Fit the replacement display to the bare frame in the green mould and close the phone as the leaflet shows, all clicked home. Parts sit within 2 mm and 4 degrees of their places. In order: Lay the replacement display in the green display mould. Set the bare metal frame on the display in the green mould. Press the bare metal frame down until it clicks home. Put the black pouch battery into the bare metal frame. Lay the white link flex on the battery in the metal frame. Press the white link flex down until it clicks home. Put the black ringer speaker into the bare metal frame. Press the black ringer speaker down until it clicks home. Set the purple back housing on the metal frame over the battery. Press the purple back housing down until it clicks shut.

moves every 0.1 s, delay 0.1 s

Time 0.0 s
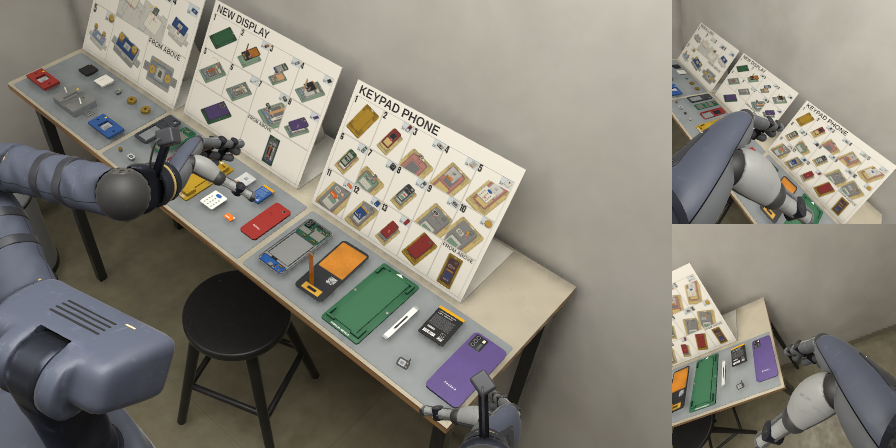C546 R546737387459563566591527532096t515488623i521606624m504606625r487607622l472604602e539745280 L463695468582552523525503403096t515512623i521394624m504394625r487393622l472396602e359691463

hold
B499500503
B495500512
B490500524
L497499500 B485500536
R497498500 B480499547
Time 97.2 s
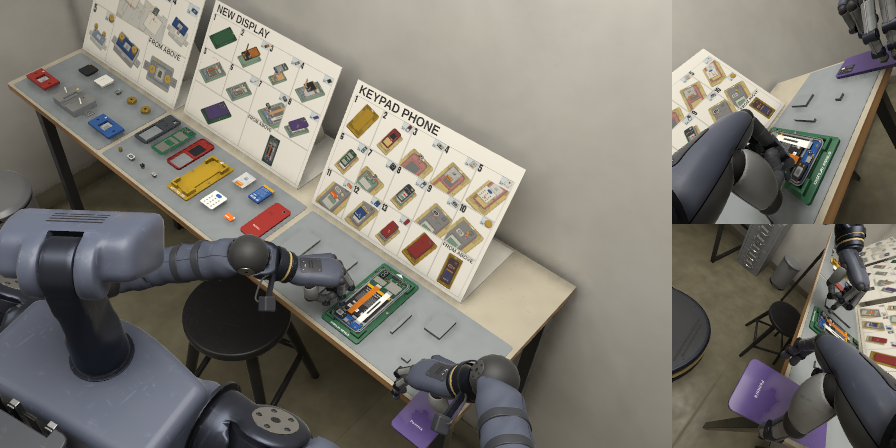C546 R538784413500600501428499569084t515497624i523597625m506596625r490540566l479539559e552719322 L502783469534594504407534489000t520456581i517453624m507456575r490460566l478461560e388771477

hold
hold
R501508498500499500500
R502516497500498500500
R502516498500498500500
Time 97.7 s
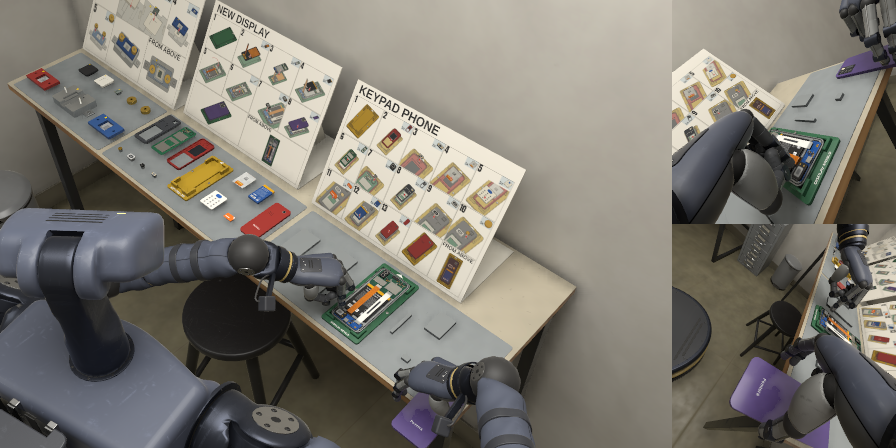C546 R538787413500600500427499568084t515497624i523597625m506596625r490540566l479539559e552720322 L502783469534594504407534489000t520456581i517453624m507456575r490460566l478461560e388771477

R501512499
R500506500
hold
hold
Rt500505500i500496500m500496500
Rt500511500i500489500m500489500
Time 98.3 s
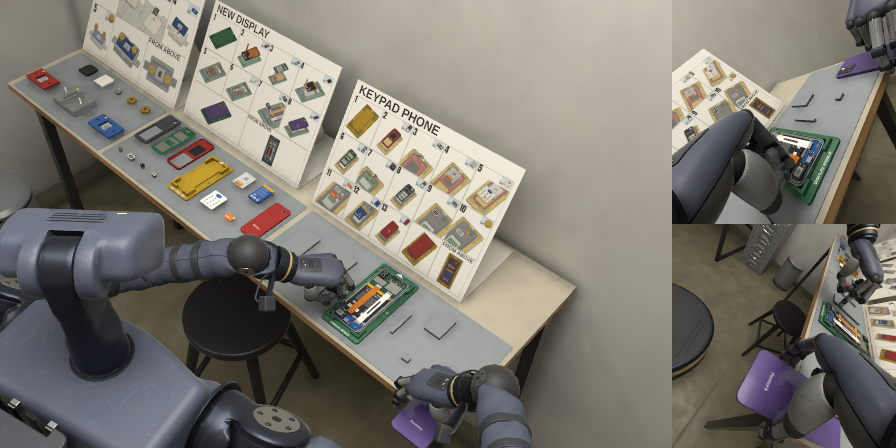C546 R539791412500600500426499567084t515497624i523597625m506596625r490540566l479539559e552721323 L503783469534594504407534489000t520456581i517453624m507456575r490460566l478461560e388771477

Rt500505501i500498500m500498500
Rt500501500i500499500m500498500
Rt500506500i500499500m500498499
Rt501512500i500494500m500494499r500500497l500500498
Rt501516500i500492501m500492500 L498499501
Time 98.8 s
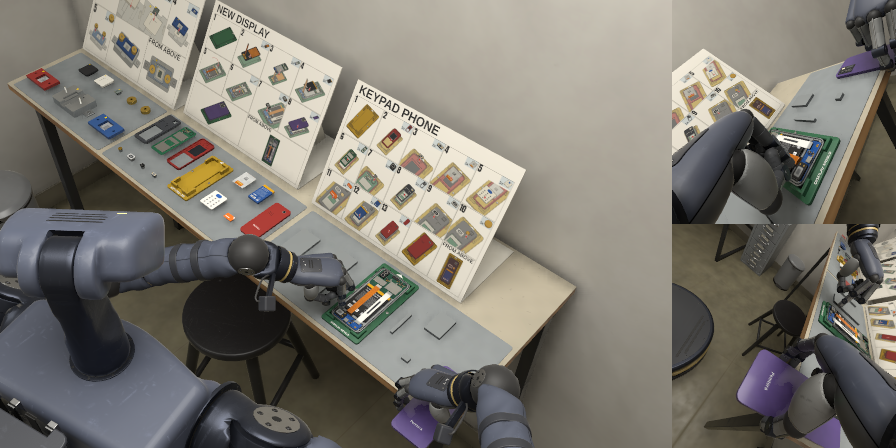C546 R539791412500600500426500567072t515504624i524591625m506591625r490540566l479539559e552721323 L503783469534594504407534489000t520456581i517453624m507456575r490460566l478461560e388771477

Rr500500497l501500497 L491496505500500497500
Rt500516500i499492500m500492500r500500497 L482493511501500494500
Rm500492499r500500497l501501498 L473491516501500492500
R500497500r500500497l500500498 L469488518501500490500
R500489500t500513499i500493500m500492499r500500497l500500498 L468488519501500489500
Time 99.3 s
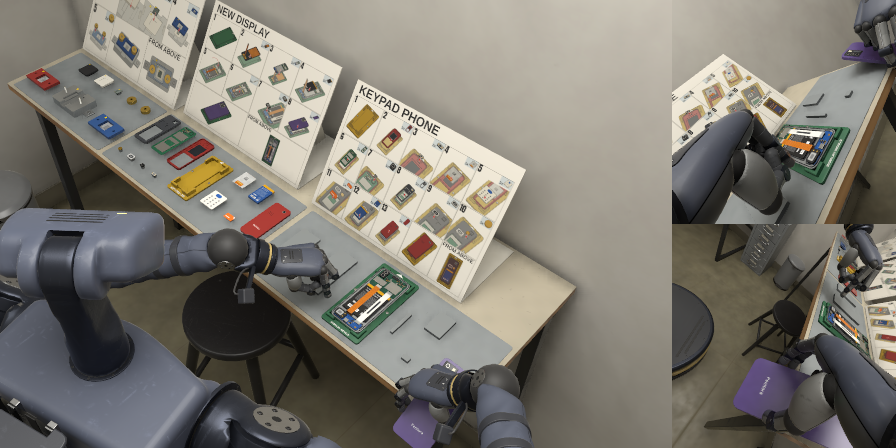C546 R538791412500600500426500567060t515511625i523584626m506588625r490540561l479540555e552721323 L494779474543590505411543490000t520456581i517453624m507456575r490460566l478461560e378771477

R499480503t500511499l500500498 L468488519501500489500
R493480516t500507499i500499500m500492500r500501498l500501498 L473490515501500491500
R486486531t500505499i500501500m500493500l500501498 L481493511501500494500
R483493541t500504500m500495500r500502499l500501499e513518535 L491497507500500497500
R482498545500501500500t500503500i500502500r500502500l500500501e512518541
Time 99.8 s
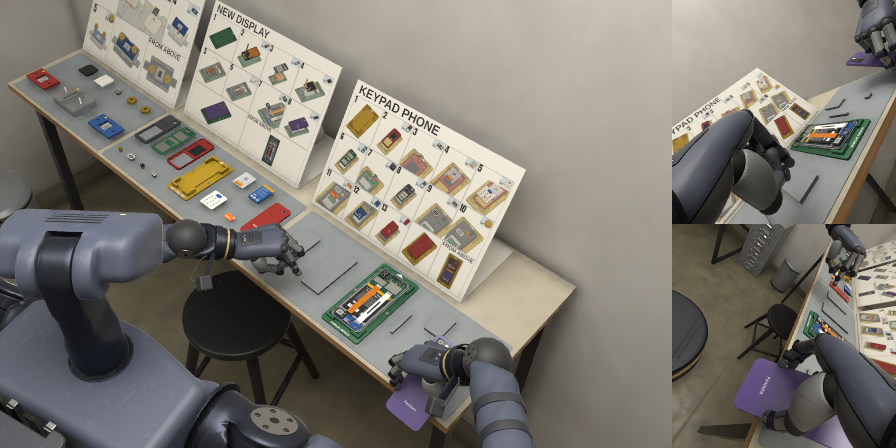C546 R534783421500600500426499567059t515511625i523582626m506588626r490541558l478541552e554723327 L480774483557582507419558491000t520456581i517453624m507456575r490460566l478461560e357768476

R481499546t500502500i500502500m500496500r500501502e510518544
R480500545t500502500i500502500m500497500r500500503l501499503e507518546
R480499545t500501500i500502500r500499503e504515547
R481499546501501500500r500499503l501499503e501512547
R481499546e498511548
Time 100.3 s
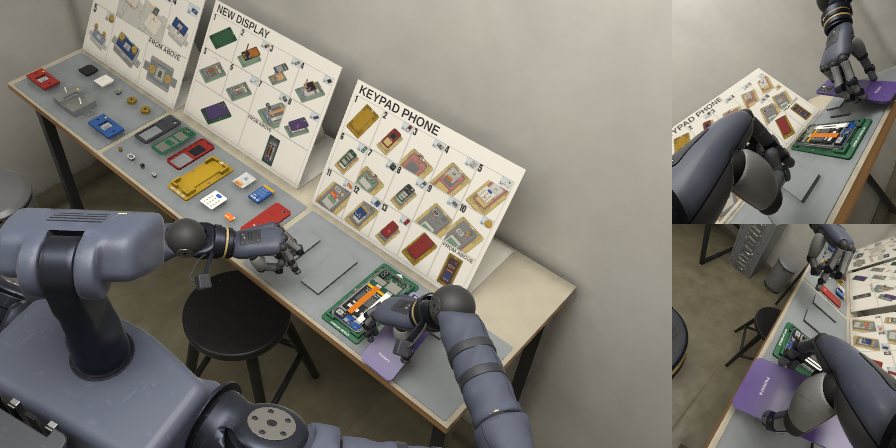C546 R524782447500600500427500568061t515509625i523584626m506587626r490541561l479540555e559733352 L480774483557582507419558491000t520456581i517453624m507456575r490460566l478461560e356767476

R481500544t500504500l500500501e496508546
R482501540t500507500i500499500r500500499l500500499
R484502534m500497499l500501498
R487504524i500498500m500495499r499501498
R490505515t500505499m500495499r499501498
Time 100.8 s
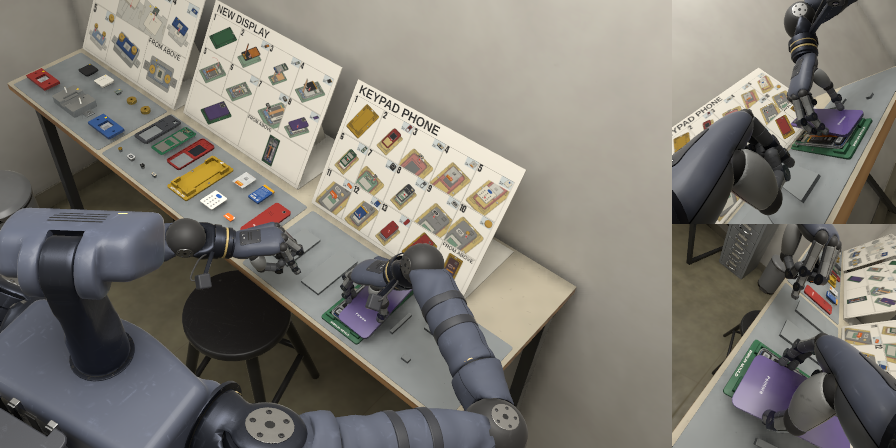C546 R514783468499600500427499568060t515511625i523584626m506587625r490541561l479540555e556738377 L480774483557582507419558491000t520456581i517453624m507456575r490460566l478461560e356767476

R495504507t500495500i500501500m500501501r500499505l500499504
R498501502m500503501
Rm500502500l500499504
hold
hold
R502500501501500501500t500495500i500505500m500505500
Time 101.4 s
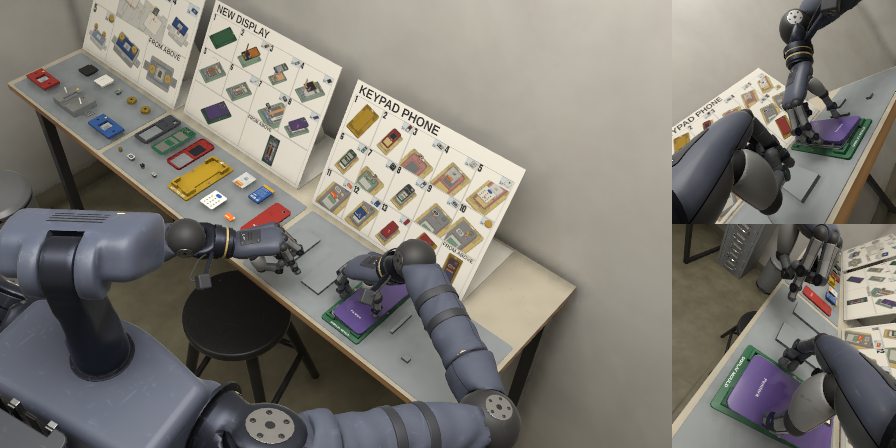C546 R512784471500600501427499569061t515509625i523585626m506585625r490540566l478539559e554739381 L480774483557582507419558491000t520456581i517453624m507456575r490460566l478461560e356767476

R505500501502501502500t500489500i500512500m500511500
R506500501502501502500
R506500501502501502500
R506500502502501502500
R505500502
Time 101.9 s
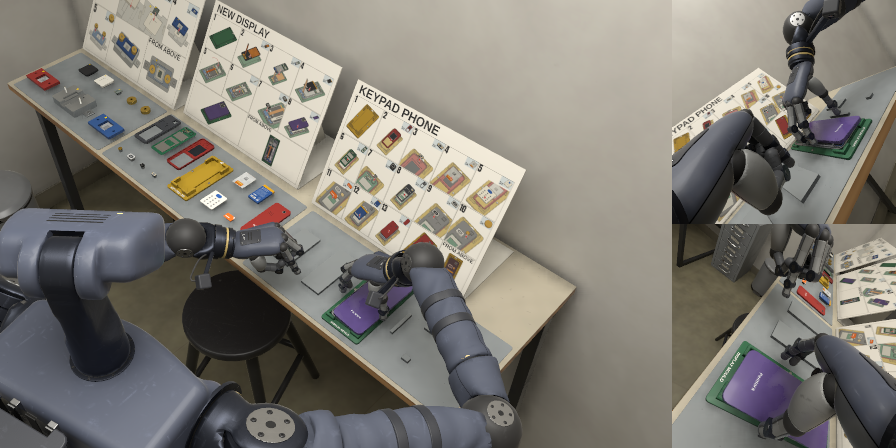C546 R515784472496600504428494570083t515498625i523596626m506596625r490540566l478539560e555740379 L480774483557582507419558491000t520456581i517453624m507456575r490460566l478461560e356767476

R505500502502501502500
R505501502502501502500
R504503501
R501505500
R500506500
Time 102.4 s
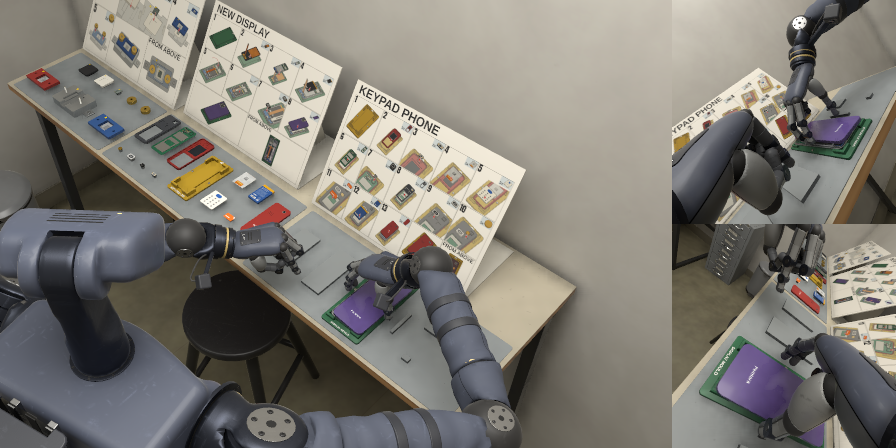C546 R517785473494600507429491570084t515498625i523596626m506596625r490540566l478539560e555741378 L480774483557582507419558491000t520456581i517453624m507456575r490460566l478461560e356767476

R500506500
R500504500
hold
hold
hold
Rt500507500i500493500m500491500
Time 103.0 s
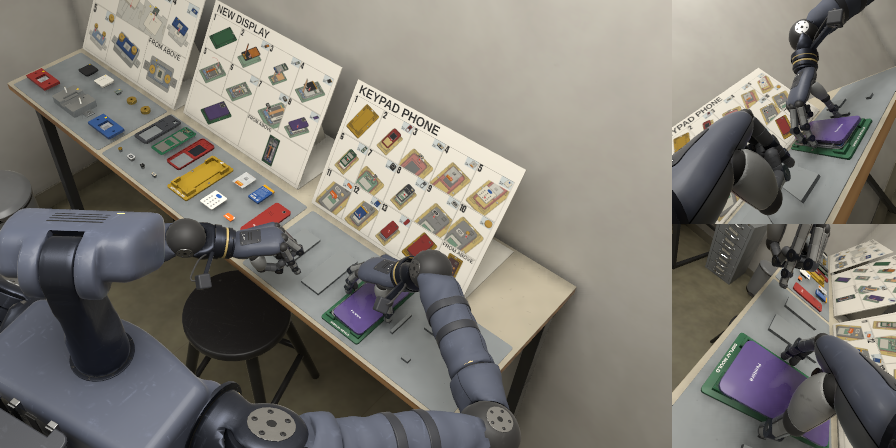C546 R517787473494600507429491570084t515498625i523596626m506596625r490540566l478539560e554742378 L480774483557582507419558491000t520456581i517453624m507456575r490460566l478461560e356767476

Rt500510500i500489500m500489500
Rt500509500m500495500
Rt500498500i500502500
Rt500505500i500501500m500497500l501500499
Rt500511500i500497500m500494499r500500497l501500497
Rt500515500i500493500m500493499
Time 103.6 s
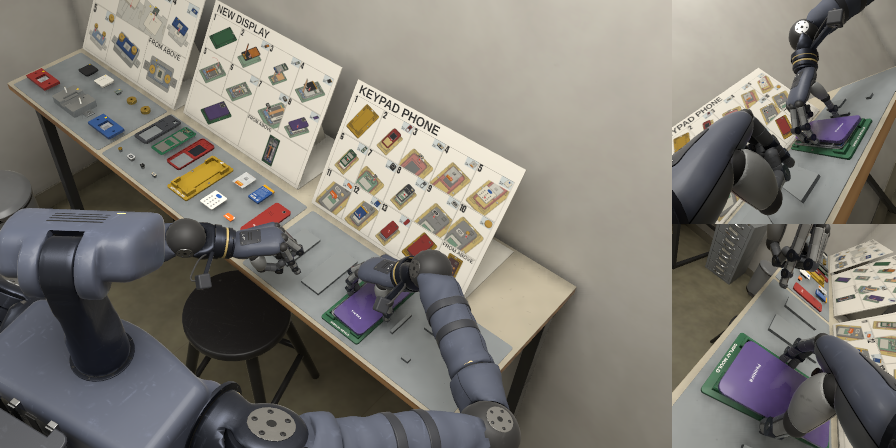C546 R517787473494600507429491570073t515502625i523590626m506589625r490540566l479539559e554742378 L480774483557582507419558491000t520456581i517453624m507456575r490460566l478461560e356767476

Rm500492499r500500497l501500497
Rt500515500i500493500m500491499r500500497l501500497
Rr500500497
Rt501515500r500500497l500500498
R499499500
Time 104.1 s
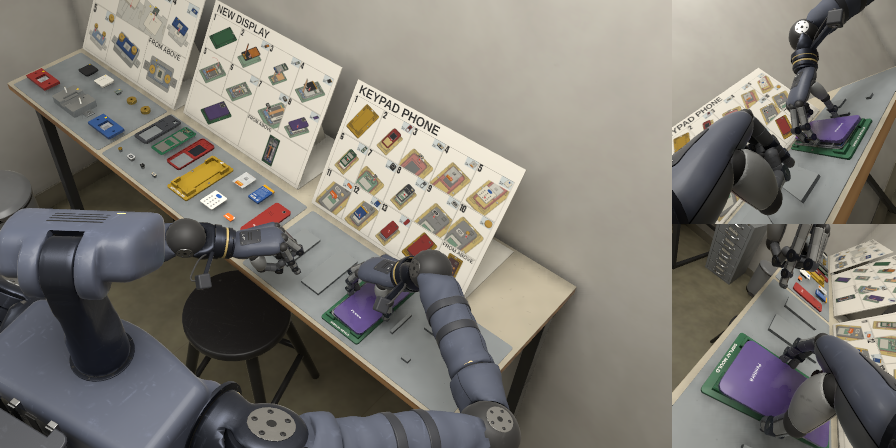C546 R517787473494600507429491570070t515503625i524589625m507589625r490540561l480539555e554742378 L480774483557582507419558491000t520456581i517453624m507456575r490460566l478461560e356767476

R499497500r500501497l500501498
R499495501
R499495502499500499500
R498497503498499498500r499501499l500501499
R498498503497499498500
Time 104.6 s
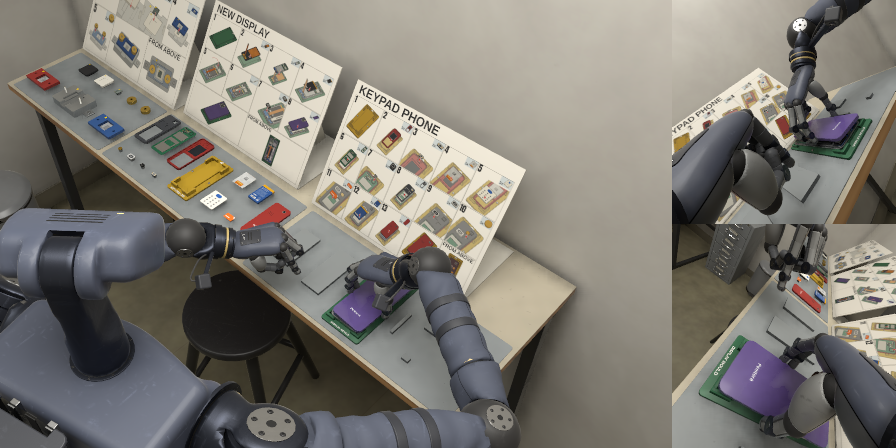C546 R517786474495600506429492570070t515503625i524589625m507589625r491541557l479540552e554741379 L480774483557582507419558491000t520456581i517453624m507456575r490460566l478461560e356767476

R498499503497499498500
R499499503498499497500r500501499l500501499
R498499503498499498500
R498499502
R499500501499500499500
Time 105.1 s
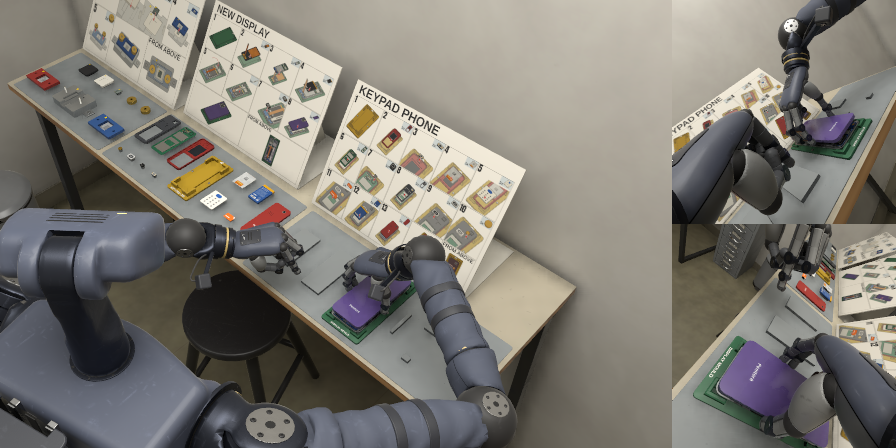C546 R516785475499600501428498569070t515503625i524589625m507589625r490542556l478542551e553740383 L480774483557582507419558491000t520456581i517453624m507456575r490460566l478461560e356767476

hold
hold
R501503499501499500500
R501506499502499500500
R501506500
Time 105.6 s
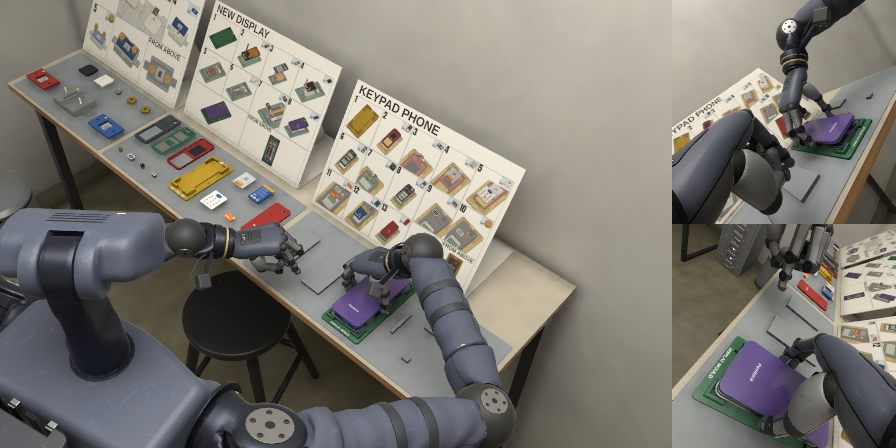C546 R516786475500600501427499568070t515503625i524589625m507589625r490542556l478542551e553740384 L480774483557582507419558491000t520456581i517453624m507456575r490460566l478461560e356767476

R500505500
hold
hold
hold
Rt501508500i499497500m500496500
Rt500499500i500499500m500499500
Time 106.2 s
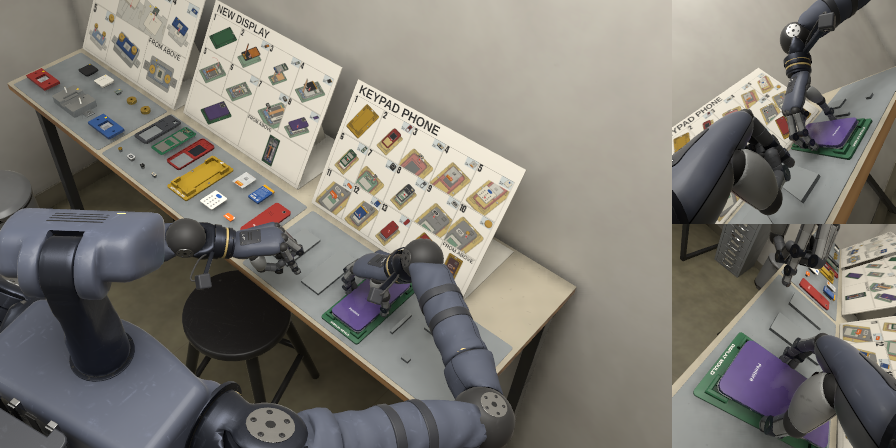C546 R516788475499600502427498568071t516503625i524589625m507589625r490542556l478542551e553741383 L480774483557582507419558491000t520456581i517453624m507456575r490460566l478461560e356767476

Rt500499500i500501500m500501500
Rt500498500i500503500m500503500
Rt500497500i500504500m500504500
Rt500496500i500506500m500506500r500499502l500499501
Rr500497503l500498505
Rr500499506l500499504
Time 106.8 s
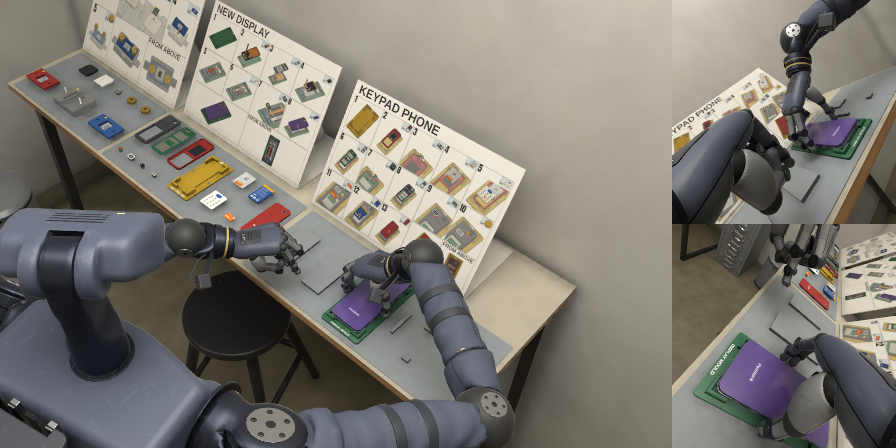C546 R516788475499600502427498568082t516498624i524595625m507595625r490541557l478541551e553741383 L480774483557582507419558491000t520456581i517453624m507456575r490460566l478461560e356767476

Rr500500504l501498504
Rr500499503l501499504
Rr500500502l501499504
Rr500500502
Rt499500500r500500502
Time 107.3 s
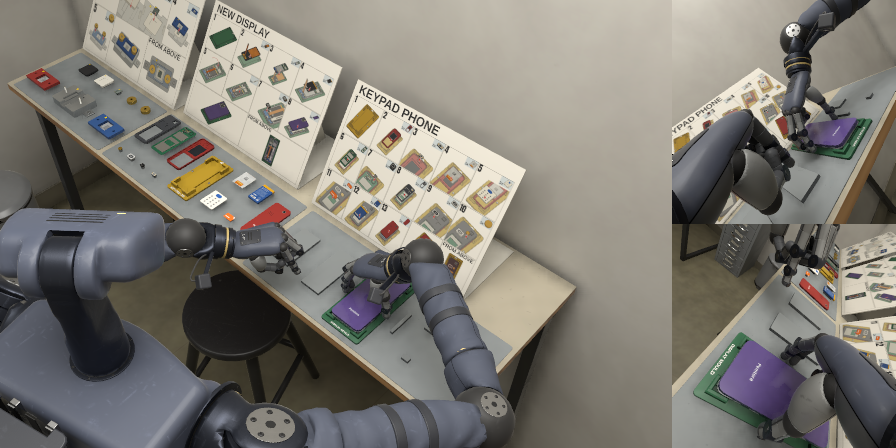C546 R516788475499600502427498568084t516497624i524596625m507596625r490540563l479539559e553741383 L480774483557582507419558491000t520456581i517453624m507456575r490460566l478461560e356767476

R500495499r500500502
R501485499
R505480492
R511482478
R516486467e511488467 L506501499500501502500
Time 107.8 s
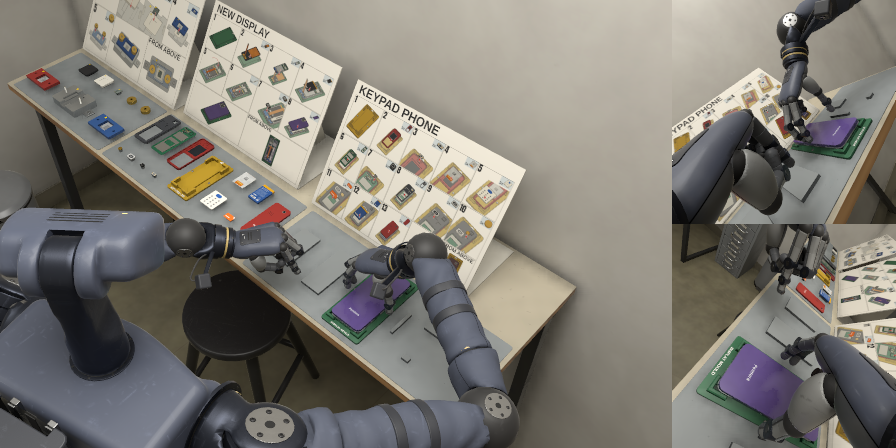C546 R517782473500600502427498568084t515497624i524596625m507596625r490540565l479539559e554739382 L480774483557582507419558491000t520456581i517453624m507456575r490460566l478461560e356767476

R520490461r500500501 L516503497500502505500
R522492459 L528505497499504508500
R522494459499500500500 L537507497499506511500
R521494461 L540508497499506511500
R520494463498501501500 L537508496500505508500
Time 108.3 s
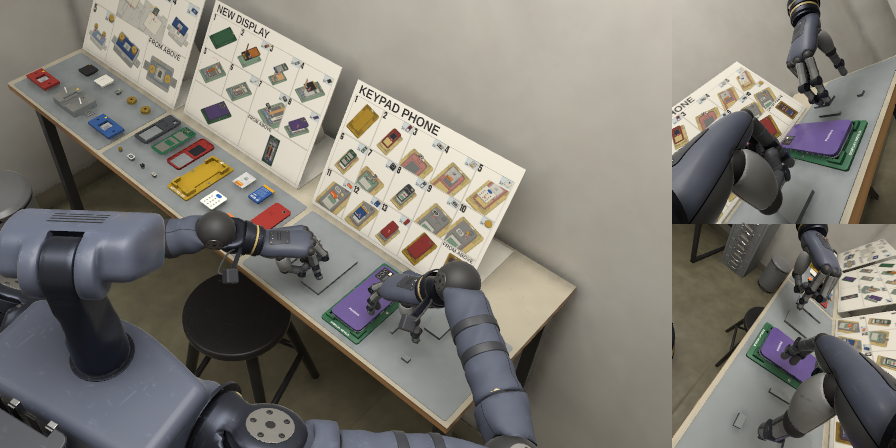C546 R529776451500600502427499568084t515497624i524596625m507596625r490540566l479539559e559733360 L493777481546589502411546496000t520456581i517453624m507456575r490460566l478461560e370766481

R516494468 L533507495500504506500
R511495476499500500500 L530507496500503504500
R507497486 L529507497500503503500
L529507497500503503500
L526508497501503503500
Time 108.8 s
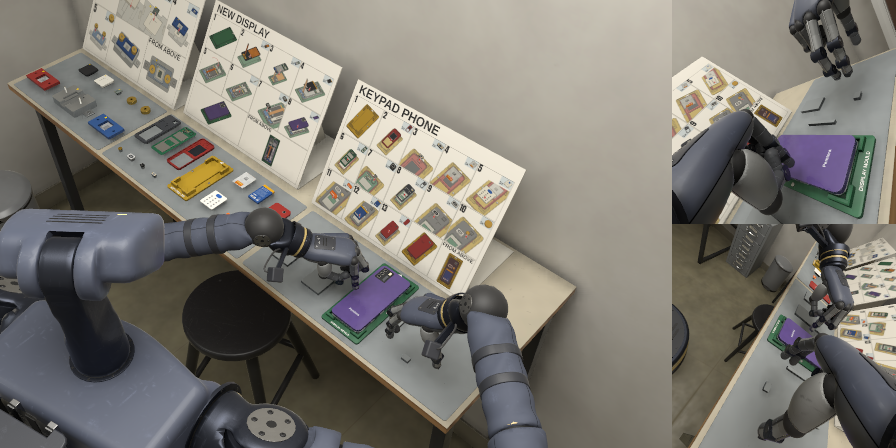C546 R536774438500600501428499569084t515497624i524596625m507596625r490540566l479539559e558729345 L511781479537593498407537503000t520456581i517453624m507456575r490460566l478461560e391762483

L519511497501502502500
L510513498500501501500
L503513499
L500514501
L499519501
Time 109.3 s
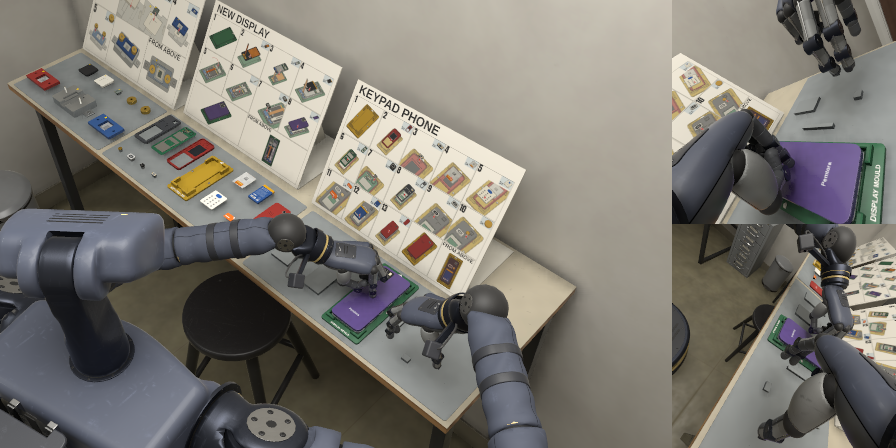C546 R536774438500600501428499569084t515497624i524596625m507596625r490540566l479539559e558729345 L518786478535594498406535506000t520456581i517453624m507456575r490460566l478461560e401762481

L499522501
hold
Lt501500500i500498501
L500521501
hold
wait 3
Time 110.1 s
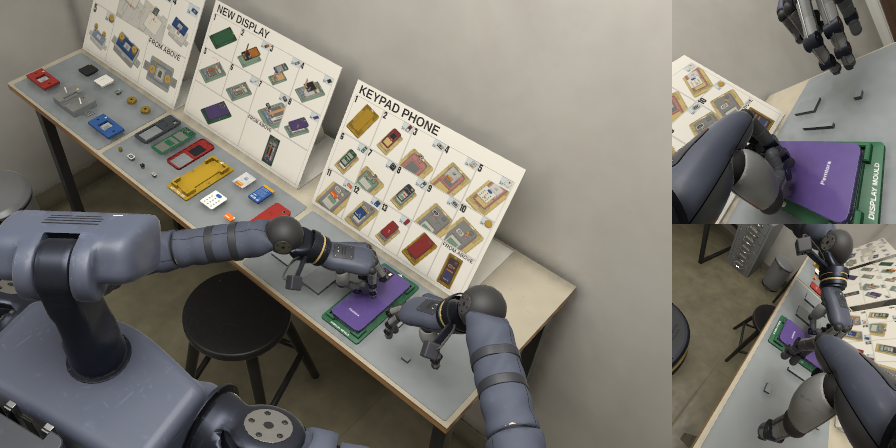C546 R535774438500600501428499569084t515497624i524596625m507596625r490540566l479539559e558729345 L518786478537593498407537506000t521456581i517453624m507456575r490460566l478461560e400763480

R504502503 Li499498501
R505503503
hold
R503502502 Li499497501
Li499496501
hold
L500518501
L500509501i499495502
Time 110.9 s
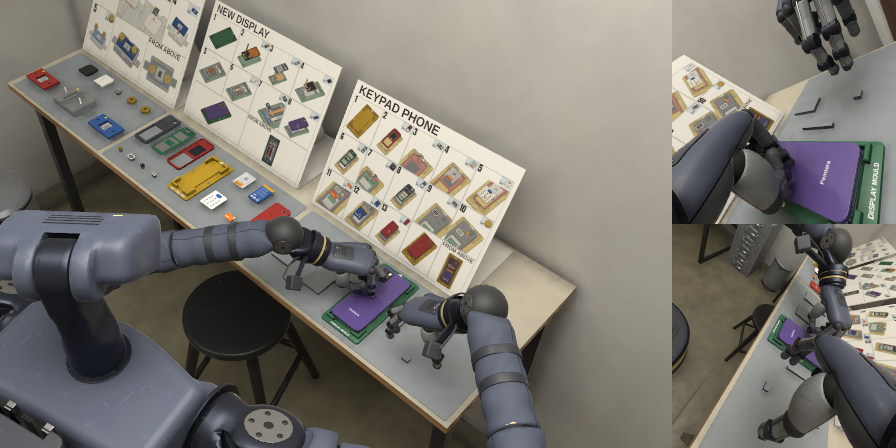C546 R536774438500600501428499569084t515497624i524596625m507596625r490540566l479539559e558729345 L518787478537593498407537506000t521456581i517453624m507456575r490460566l478461560e400763480

L499498501
L494487501500499501500i499497501
L484478502500497497500
L467480503501496493500i500503499
L454488504501495491500
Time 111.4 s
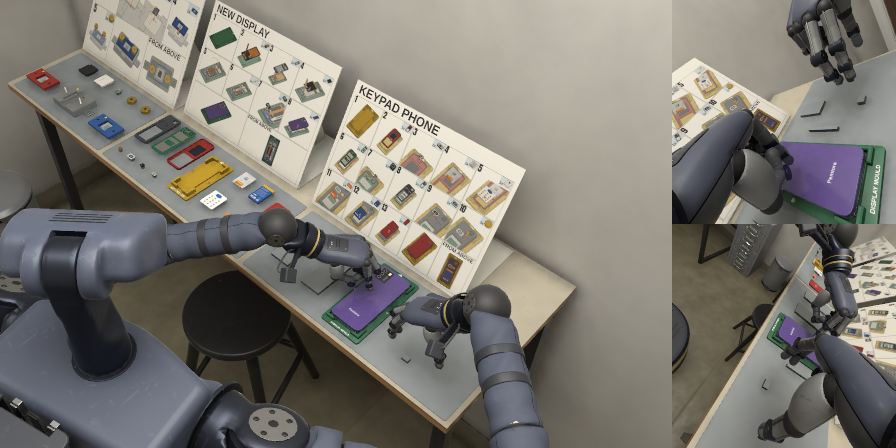C546 R537775439499600501428499569084t515497624i524596625m507596625r490540566l479539559e558730345 L513780479538593499407538503000t521456581i517449626m507456575r490460566l478461560e397762482

L451491505500494491500
L452492505499494491500i500501500
L454493505500494491500
L458493504500495492500
L468494502500496494500
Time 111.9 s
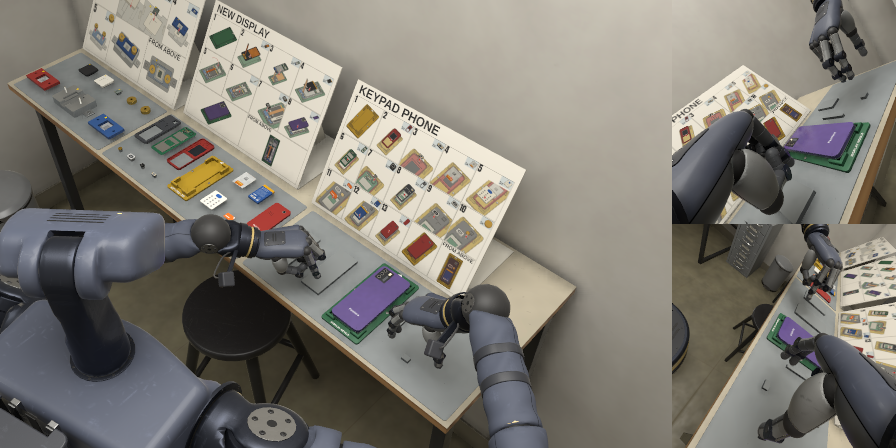C546 R536774439499600501428499569084t515497624i524596625m507596625r490540566l479539559e558729345 L488775482553585505415553493000t521456581i517452624m507456575r490460566l478461560e368768479

L479497502500497496500
L491500501
L498500500
hold
hold
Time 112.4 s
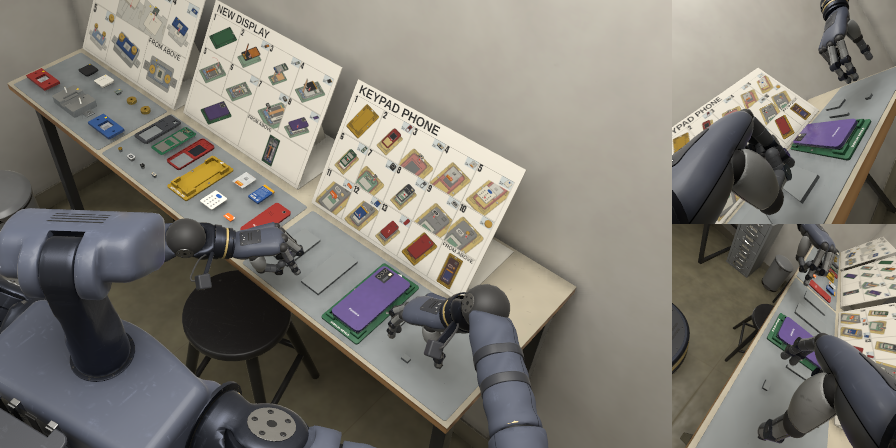C546 R536775439499600501428499569084t515497624i524596625m507596625r490540566l479539559e558729345 L480774482557582507419557490000t521456581i517453624m507456575r490460566l478461560e356768476

hold
hold
hold
hold
hold
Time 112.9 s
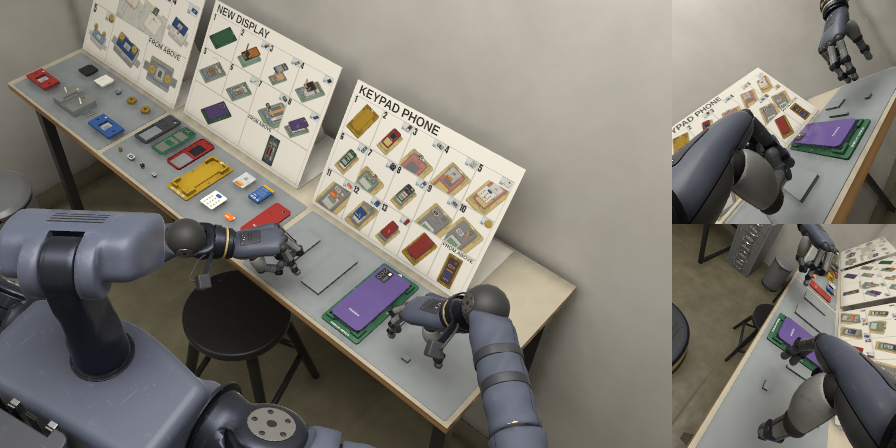C546 R536775439500600501428499569084t515497624i524596625m507596625r490540566l479539559e558729345 L480774482557582507418557490000t521456581i517453624m507456575r490460566l478461560e356768476

hold
hold
hold
hold
hold
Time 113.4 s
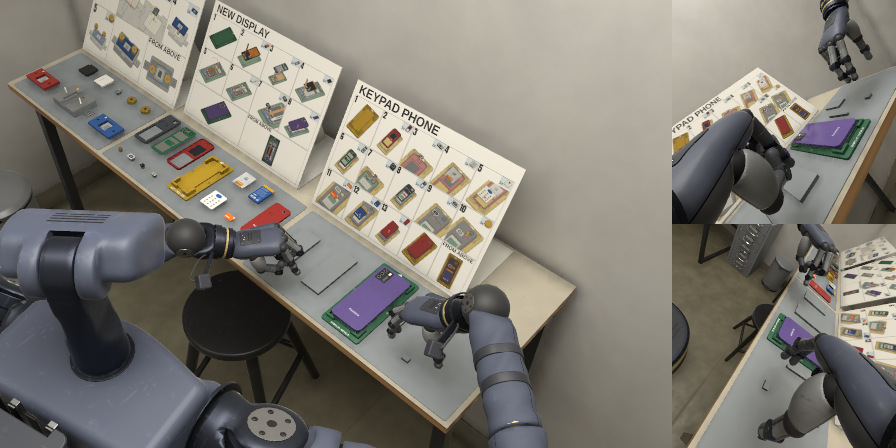C546 R536775439500600501428499569084t515497624i524596625m507596625r490540566l479539559e558729345 L480774482557582507418557490000t521456581i517453624m507456575r490460566l478461560e356768476

done
